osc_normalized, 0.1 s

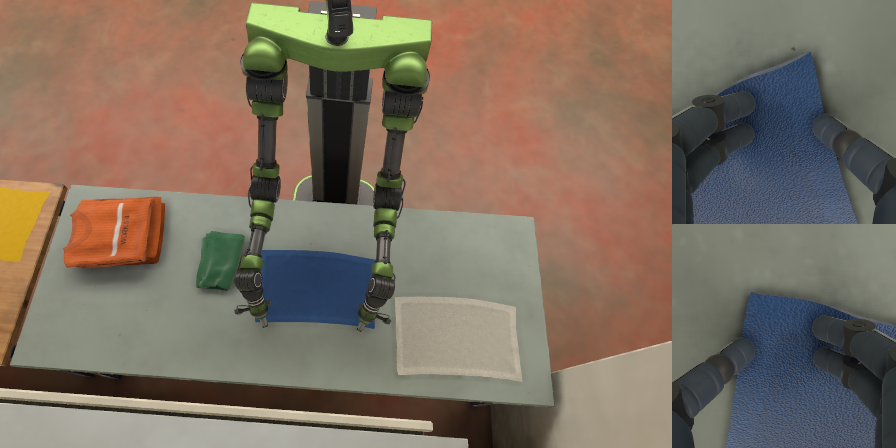R 718 -195 820, 0 0 -100, -90 -44 0, 38, tips 0 -28 145, 12 27 146, -12 27 146. L 691 201 821, 0 0 -100, 91 -42 0, 38, tips 0 28 146, 12 -27 147, -12 -27 146. Base. Camera 1096 104 2599, -40 -3 -91, -12 99 2

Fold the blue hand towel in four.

[0.000, 0.000, 0.000, 0.000, 0.000, 0.000, 0.39, 0.000, 0.000, 0.000, 0.000, 0.000, 0.000, 0.000, 0.000, 0.000, 0.000, 0.000, 0.000, 0.000, 0.000, 0.000, 0.39, 0.000, 0.000, 0.000, 0.000, 0.000, 0.000, 0.000, 0.000, 0.000, 0.000, 0.000, 0.000]
